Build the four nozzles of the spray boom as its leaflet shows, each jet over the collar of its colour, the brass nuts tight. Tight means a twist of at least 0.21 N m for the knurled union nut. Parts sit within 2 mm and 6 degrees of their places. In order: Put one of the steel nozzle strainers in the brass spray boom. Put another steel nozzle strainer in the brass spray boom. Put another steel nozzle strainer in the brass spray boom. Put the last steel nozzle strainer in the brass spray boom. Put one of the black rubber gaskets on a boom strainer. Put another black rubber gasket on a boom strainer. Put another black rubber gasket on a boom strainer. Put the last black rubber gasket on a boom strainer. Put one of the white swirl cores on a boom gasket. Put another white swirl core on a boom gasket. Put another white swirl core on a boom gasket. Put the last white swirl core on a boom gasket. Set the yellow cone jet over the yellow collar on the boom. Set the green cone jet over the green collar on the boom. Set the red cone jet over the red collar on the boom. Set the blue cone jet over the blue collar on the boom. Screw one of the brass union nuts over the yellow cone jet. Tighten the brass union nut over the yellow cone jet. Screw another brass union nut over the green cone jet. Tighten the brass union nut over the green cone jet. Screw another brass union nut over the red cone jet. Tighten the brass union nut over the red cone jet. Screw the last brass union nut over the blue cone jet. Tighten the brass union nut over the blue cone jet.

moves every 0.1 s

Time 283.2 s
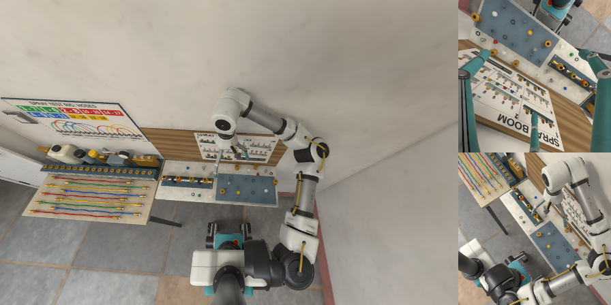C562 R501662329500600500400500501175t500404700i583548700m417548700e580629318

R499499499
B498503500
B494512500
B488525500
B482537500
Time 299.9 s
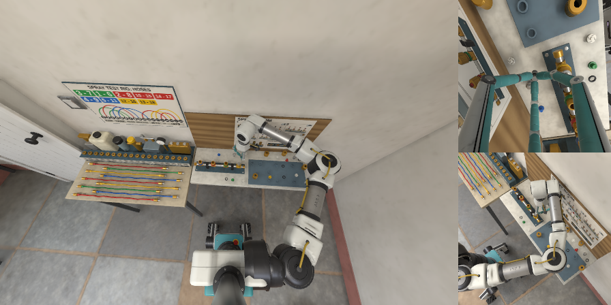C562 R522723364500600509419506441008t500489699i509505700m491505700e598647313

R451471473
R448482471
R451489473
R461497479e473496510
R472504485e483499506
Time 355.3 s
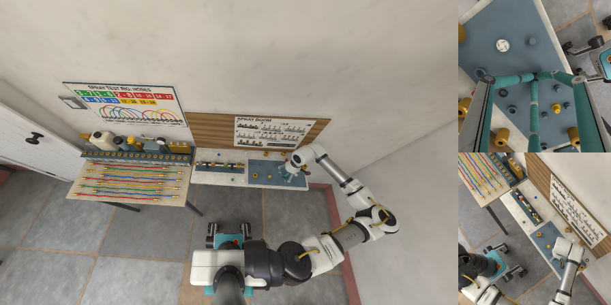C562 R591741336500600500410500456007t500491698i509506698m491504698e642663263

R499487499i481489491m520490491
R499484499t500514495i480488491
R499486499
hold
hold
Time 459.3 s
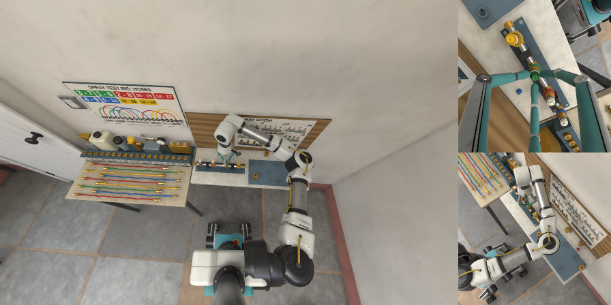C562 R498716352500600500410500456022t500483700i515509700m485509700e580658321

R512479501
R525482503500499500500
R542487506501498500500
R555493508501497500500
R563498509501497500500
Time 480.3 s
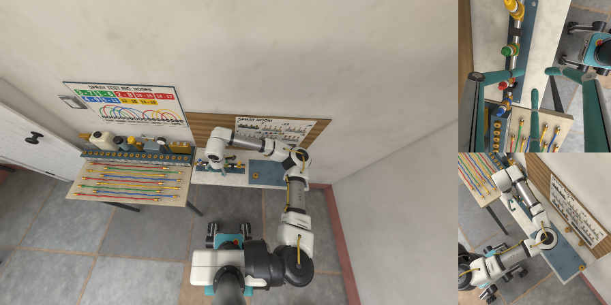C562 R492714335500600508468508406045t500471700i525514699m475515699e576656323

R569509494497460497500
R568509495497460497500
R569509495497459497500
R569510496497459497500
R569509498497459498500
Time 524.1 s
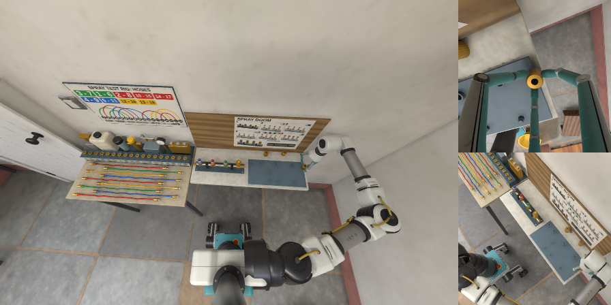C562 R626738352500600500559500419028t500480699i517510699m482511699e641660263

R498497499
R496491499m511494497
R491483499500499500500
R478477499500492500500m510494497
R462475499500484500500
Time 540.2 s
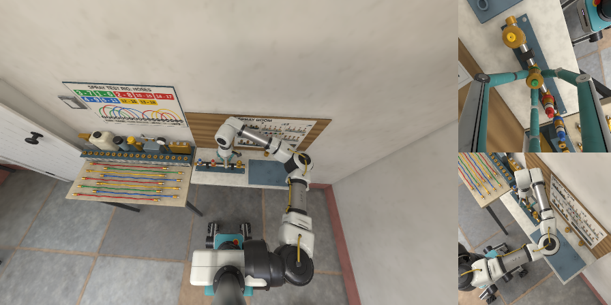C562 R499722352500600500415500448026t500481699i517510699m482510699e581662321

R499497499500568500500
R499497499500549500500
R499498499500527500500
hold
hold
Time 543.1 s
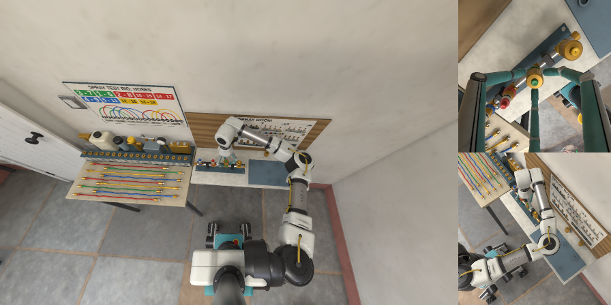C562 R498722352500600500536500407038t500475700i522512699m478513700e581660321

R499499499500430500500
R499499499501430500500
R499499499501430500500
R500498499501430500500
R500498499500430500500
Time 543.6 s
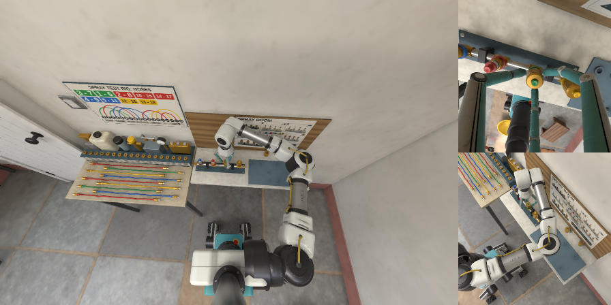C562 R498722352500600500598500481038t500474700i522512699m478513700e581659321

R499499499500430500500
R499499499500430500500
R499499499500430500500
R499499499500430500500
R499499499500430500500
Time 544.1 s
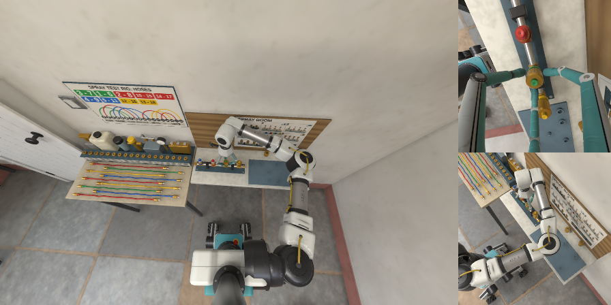C562 R499722352500600500568500573038t500474700i522512699m478513700e581658321

R499499499500430500500
R499499499500430500500
R499499499500430500500
R499499499500430500500
R499499499500430500500
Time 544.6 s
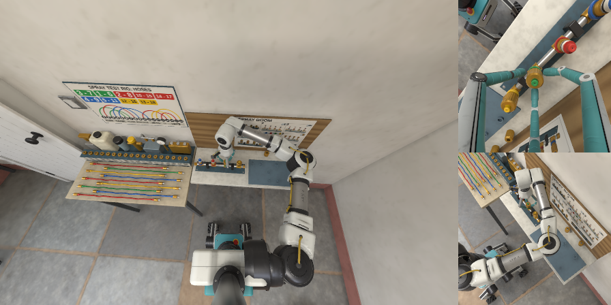C562 R499722352500600499474500597038t500475700i522512699m478513700e582657321

R499499499500430500500
R499499499501442500500
R499499499501464500500
hold
R499499499500495500500
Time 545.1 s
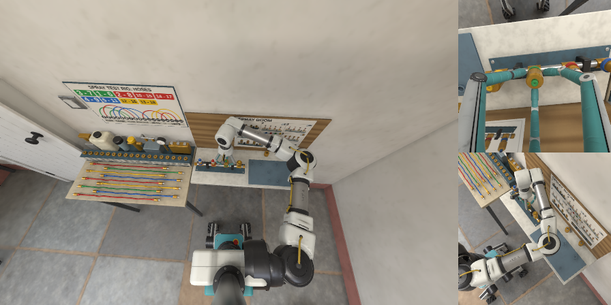C562 R498722352500600500423500564038t500475700i522512699m478513700e582657321

Rt500505500i496498500m504497500
hold
Rt500506500i496498500m504497500
Rt500506500i496498500m504498500
Rt500501500i500500501m501500500
Rt500507497i493496497m508495497
Rt500513495i485491494m516490494
Rt500518493i479488491m522487491
Rt500517494i480488492
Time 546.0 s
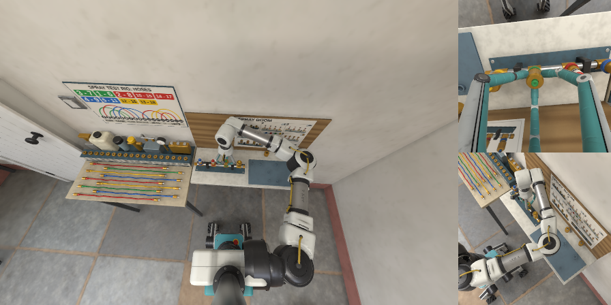C562 R498722352500600500423500564026t500481699i517510699m483510699e582657321

hold
Rt500516495
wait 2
R499498499500523499500
R499498499500546499500
R499498499500564500500
R499498499500570500500
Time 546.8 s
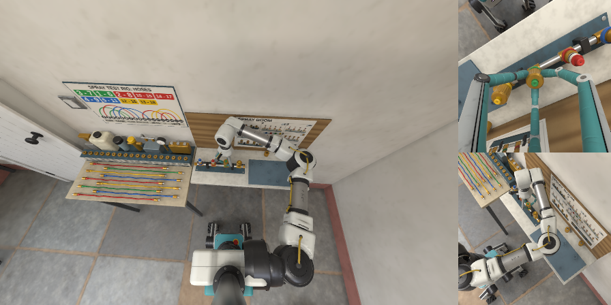C562 R499722352500600500463500593026t500481699i518509699m484511699e581657321

R499498499500571500500
R499498499500571500500i479490492m519486492
R499498499500572500500
R499498499500572500500e501499500
R499498499500572500500
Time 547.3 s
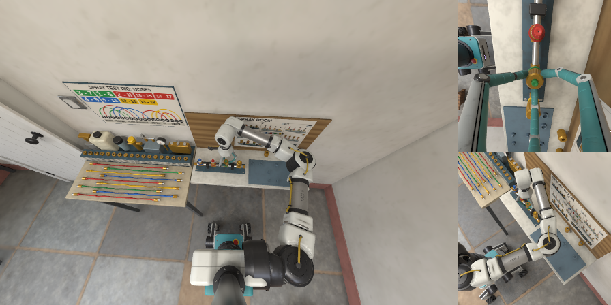C562 R498722352500600500561500580026t500481699i517510699m483510699e581658321

R499498499500572500500
R499498499500572500500
R500498499500572500500
R500498499500571500500
R500498499500571500500
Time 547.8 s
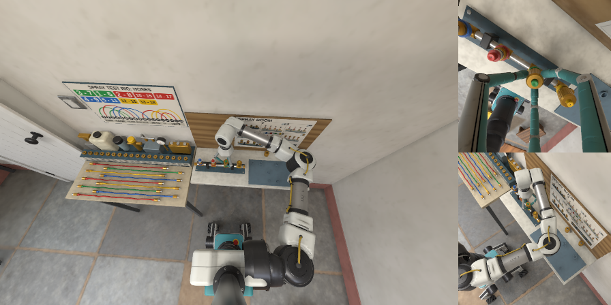C562 R499722352500600500599500489026t500481699i517510699m483510699e582658321

R499498499500572500500
R499498499500572500500
R499498499500572499500
R499498499500572499500
R499498499500572500500
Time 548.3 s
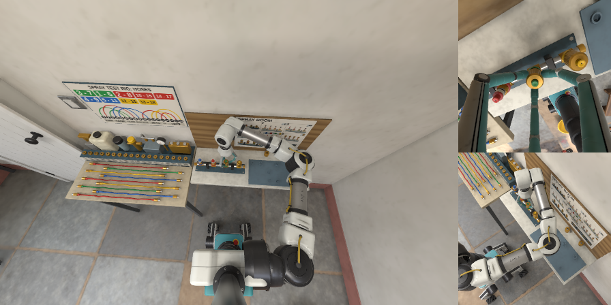C562 R499722352500600500541500409026t500481699i517510699m483510699e581659321

R499497498500572500500
R500497498500571500500
R499498498500571500500
R499498498500572500500
R499497498500572500500
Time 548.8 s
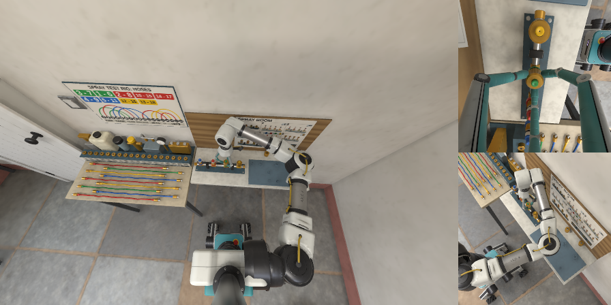C562 R499722352500600500443500418026t500481699i517510699m483510699e581661321

R499497499500572500500
R499497499500571500500
R499497499500572500500
R499497499500568500500
R499497499500549500500
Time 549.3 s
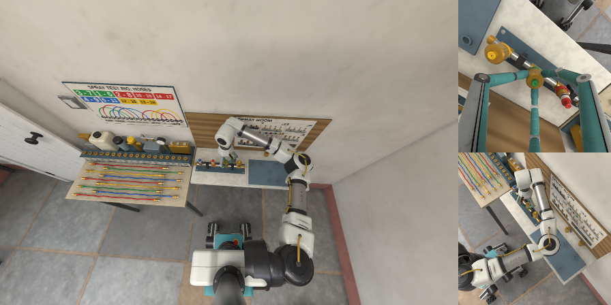C562 R499722351500600500400500505026t500481699i517510699m483510699e581663321

R499497499500527500500
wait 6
R499496499
hold
hold
Rt500508498i489494497m510493497
Rt500501500i500500501m500500501
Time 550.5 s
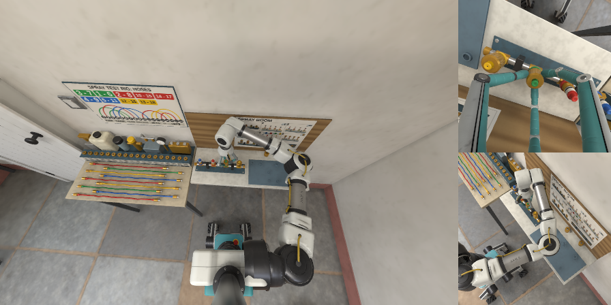C562 R499722351500600500402500519027t500481699i518510699m483510700e581663321

Rt500499500i501500500m499500500
Rt500499499i501501499m499501499
Rt500498499i501501499m499501499
Rt500498500i502501500m498501500
Rt500497500i502501500m497501500
Rm497501500
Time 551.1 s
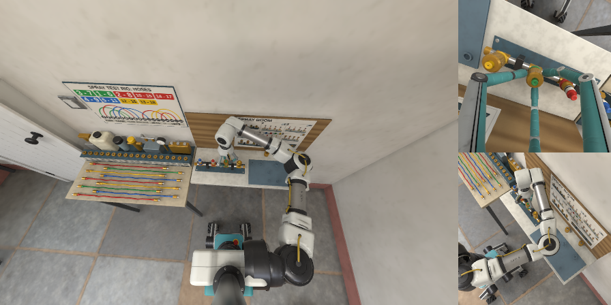C562 R499721352500600500402500519034t500477699i521512699m480512699e581663321

R499499499500496500500t500498500i501501500m498501500
R499500499500490500500
R499500499500476500500i501501500
R499500499500458499500
R499499499500444499500
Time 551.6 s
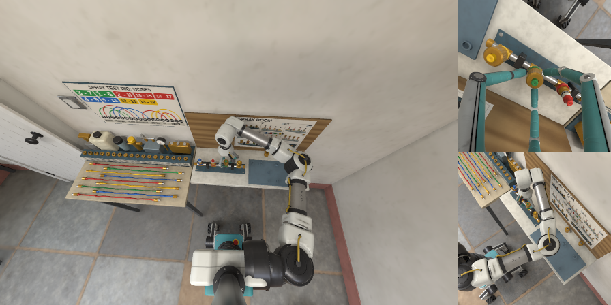C562 R499721352500600500400500496038t500475699i522513699m478513699e581663321

R499499499500436500500
R499499499500434500500
R499499499500433500500
R499499499501433500500
R499499499501432500500
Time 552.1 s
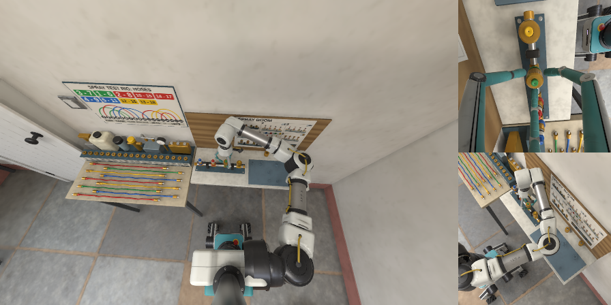C562 R498721352500600500436500423038t500475699i522513699m478513699e581661321

R499499499500432500500
R499499499500432500500
R499499499500433500500
R499499499500433500500
R499499499500433500500
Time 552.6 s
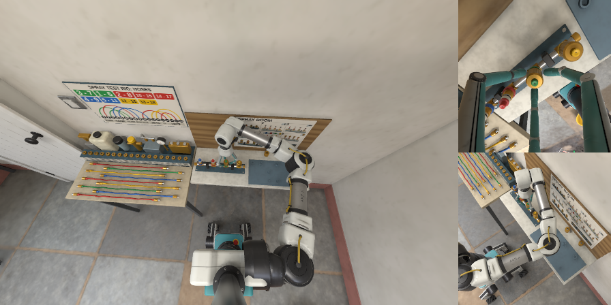C562 R499722352500600500538500407038t500475699i522513699m478513699e581660321

R499499499500432500500
R499499499501432500500
R499498499501432500500
R499498499500433500500
R499499499500433500500
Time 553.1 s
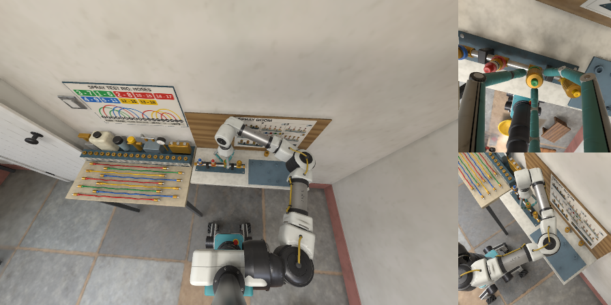C562 R498721352500600500595500470038t500475699i522513699m478513699e581658321

R499499499500433500500
R500499499500432500500
R499499499500432500500
R499499499500433500500
R499499499500433500500
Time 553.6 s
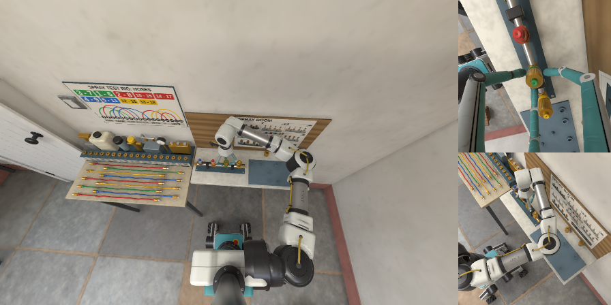C562 R499722352500600500578500562038t500475699i522513699m478513699e581658321

R499499499500433500500
R499499499500432500500
R499499499500432500500
R499499499500444500500
R499499499500465500500
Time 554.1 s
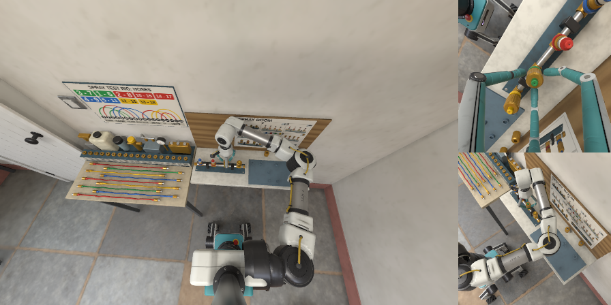C562 R499722352500600500486500599038t500475699i522513699m478513699e582657321

hold
hold
Rt500503500i497498500m504498500
hold
Rt500503500i497498500m504498500
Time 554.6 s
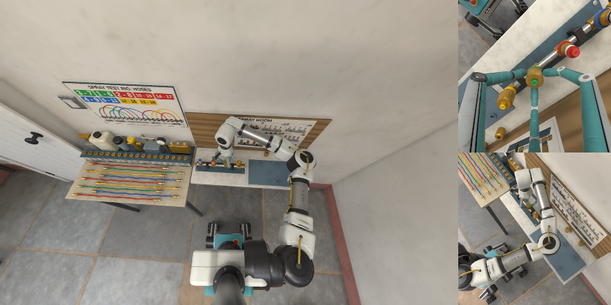C562 R499722352500600499472500596034t500477699i521512699m480511699e581657321

Rt500503500i497498500m504498500
Rt500503501i497498501m504498500
Rt500498501i501500501m500501500
Rt500506498i491495497m510494497
Rt500515495i480489492m520488492
Rt500521492i473484488m528484488
Rm527484488
Rt500513496i482490493m519489492
hold
hold
Rt500512496
hold
R499499499
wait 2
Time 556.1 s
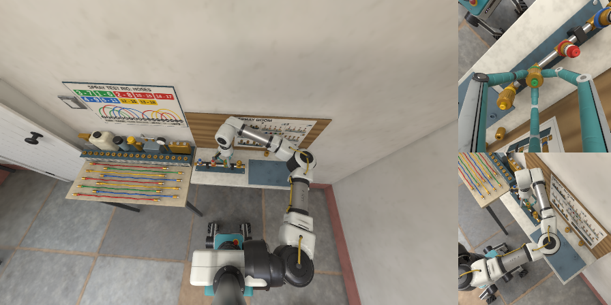C562 R498722352500600500472500596026t500480698i517510699m484510699e581657321

R499500498500521500500
R499500498500542500500
R498499498500559500500
R498499499500564500500t500514496i480490492m520487492
R498499499500566500500t500512497i481491493m518488493
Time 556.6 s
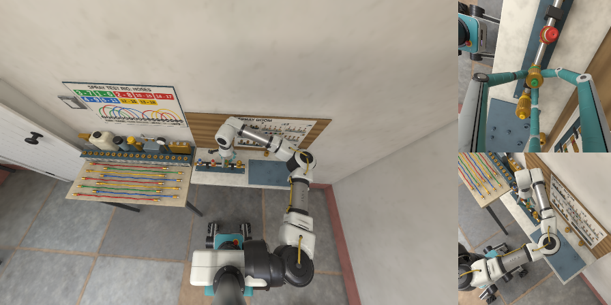C562 R498722352500600500536500593026t500480698i517510699m484510699e581658321

R499499499500566500500t500514496i480490493m520487492
R499499499500566500500t500513496i482491493m519489492
R499499499500566500500
R499499499500567500500
R499499499500567500500e500500500
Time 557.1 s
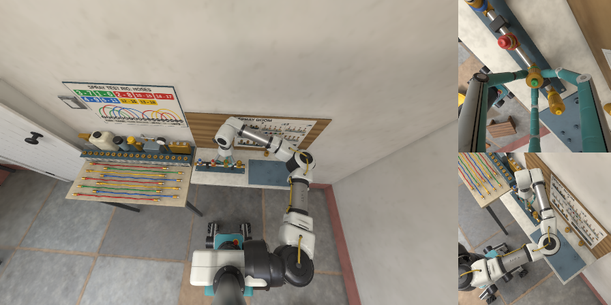C562 R498722352499600500597500524026t500480698i517510699m484510699e581659321

R499499499500567500500
R499499499500566500500
R499499499500566500500
R499499499500566500500
R499499500500567499500
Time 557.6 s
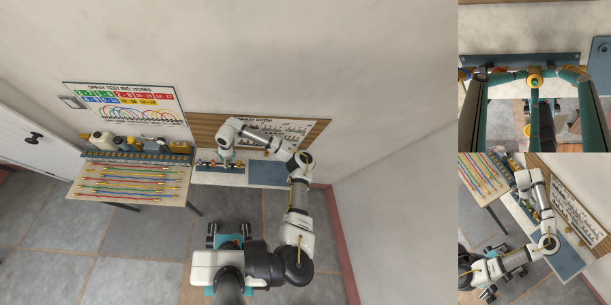C562 R498722352499600500582501442026t500480698i517510699m484510699e581659321

R499499500500567499500
R499499500500567500500
R499499499500566500500
R500499499500566500500t500512497i481492494m518487493
R500499499500564500500
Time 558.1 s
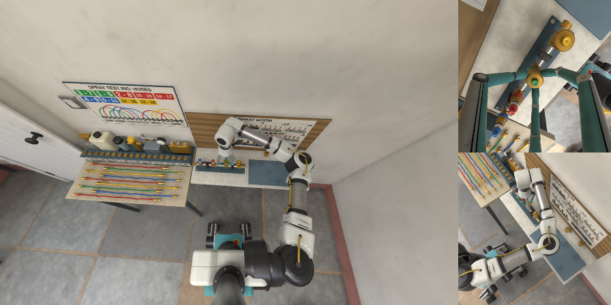C562 R498722352500600500490500400026t500480698i518509699m485511699e581660321

R500499499500553500500t500515496i477492492m520484491
R500499499500540500500t500517494i473491490m522482489
R500499499500531500500t500519493i469491488m523479488
R500499498500526500500
R500498498500525500500t500519494i469493489m521477489
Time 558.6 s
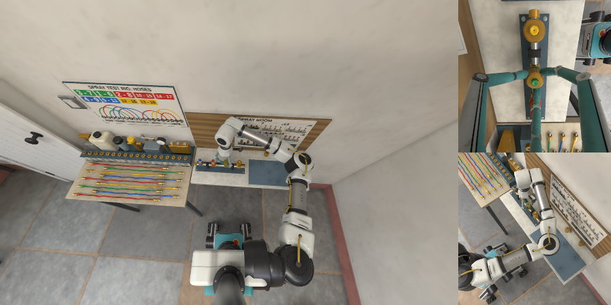C562 R499722352500600500441500420026t500481698i519506698m487514699e581661321

R500498498500525500500i468494489m521475488
R499498499500525500500i469497489m521473488
R499498499500525500500i468500490m519471488
R499498499500525500500i468502490m518469488
R499499500500525500500i467502489m517467487
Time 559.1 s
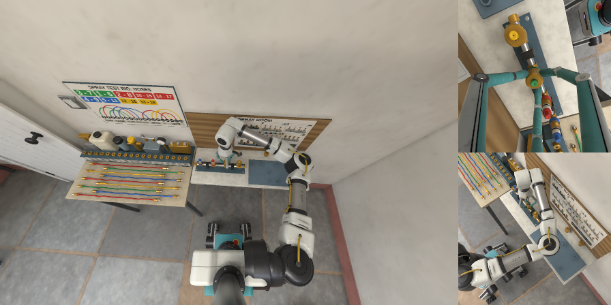C562 R499722352500600500417500445026t500480698i517507698m488515699e581662321

R499499500500525500500
R499499500500524500500t501519494i470498490m516466488
R499499499500517499500t501519494i469498489m516466487
hold
Rt501519494i467500489
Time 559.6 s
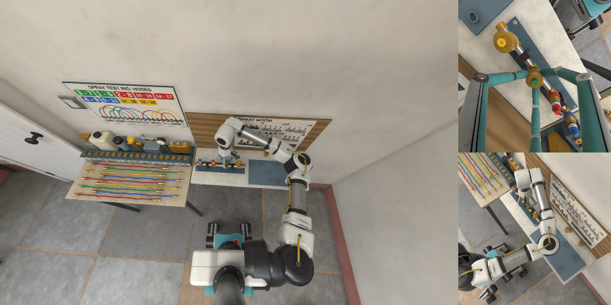C562 R498722352500600500406500466026t500480698i518507699m485511699e581663321

R500499499500502500500
hold
hold
R499499499500502500500t500510497i485497496m512488495
Rt500499500i500499500m501500500
Ri500501500m499500500
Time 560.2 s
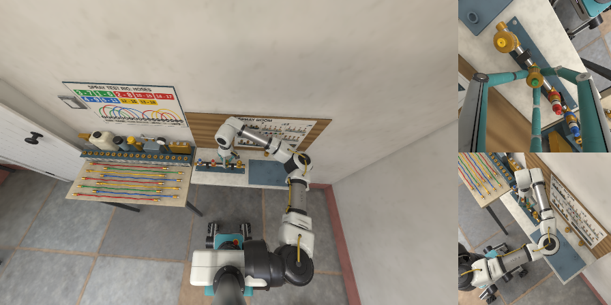C562 R499722352500600500406500466027t500480698i519507699m486513699e581663321

R499499498t500498500i500502500m497499500
Rt500498500i500502500m497499500
Rt500498500i502502500m498500500
Rt500494500i505505500m493502500
Rt500495501m493502500
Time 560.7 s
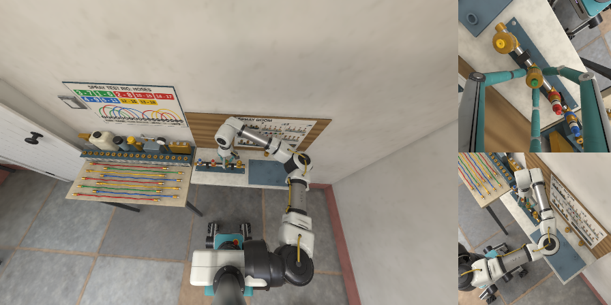C562 R498722352500600500405500468040t500473698i524512699m479515699e581663321

Ri503504500
Rm498500500
R499496499t500499500
R499491499m499499500
R499484499
R499478499
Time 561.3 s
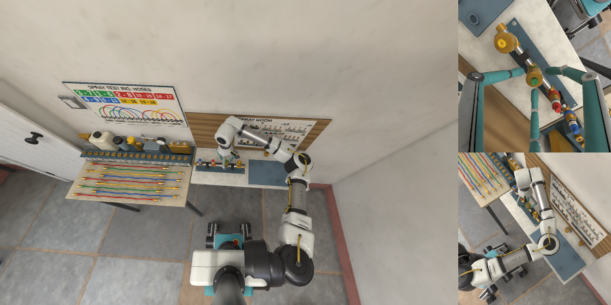C562 R498720352500600500405500468046t500471699i526514699m475514699e580662321

R505474501501497500500
R514474504502490500500
R525479507504481499500
R534486510505471498500
R540493511506465497500
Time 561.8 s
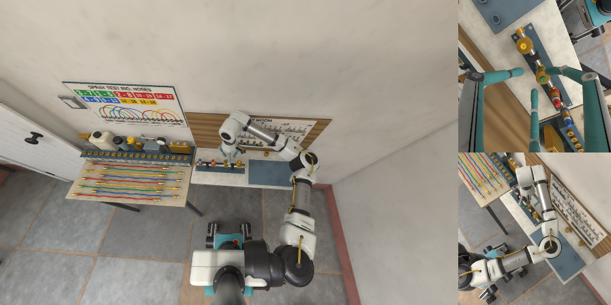C562 R506711354500600504413502451046t500471699i526514699m475514699e586656320

R543496512507461497500
R544498512507460496500
R544499513508460495500
R543502513507460494500
R542504513507460493500
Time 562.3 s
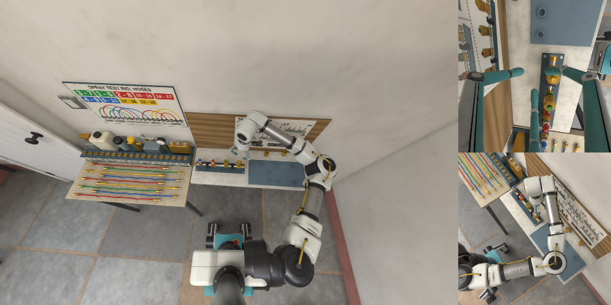C562 R524711361501599514453513413046t500471699i526514699m475514699e602655312

R542507513507460492500
R541511512508461491500e533500476
R541515512508461490500
R539518511507461489500
R539520511507461489500
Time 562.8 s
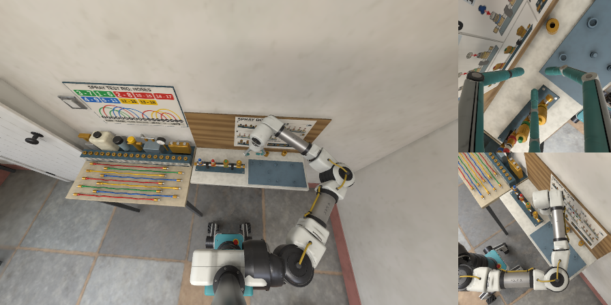C562 R541716367502597525510525404046t500471699i526514699m475514699e615656303

R538521511507461488500
R538522510507462487500
R538523510507462486500
R537523510507462486500
R537524511506463485500
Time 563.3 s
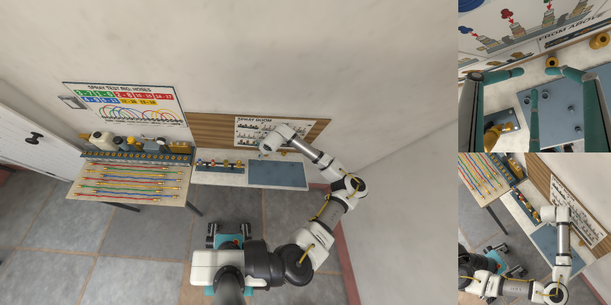C562 R557725373502593536563526427046t500471699i526514699m475514699e625659292

R532524509505470487500
R525523508504481492500
R516519504
R508511502
hold
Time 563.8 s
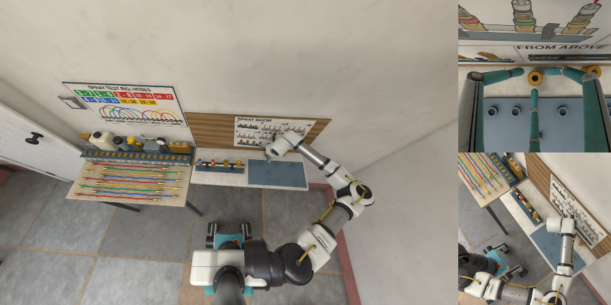C562 R567734377502591541583521448046t500471699i526514699m475514699e630661286

hold
hold
R498504499
R498510499e499501501
R498513499
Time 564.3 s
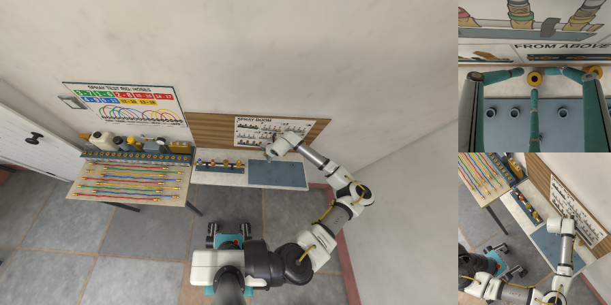C562 R567736377502591541583521448046t500471699i526514699m475514699e630662286

R499511499
R499508498
R499505498t500502500i498499500m502499500
Rt500504500i496498500m504498500
R499500499t500504500
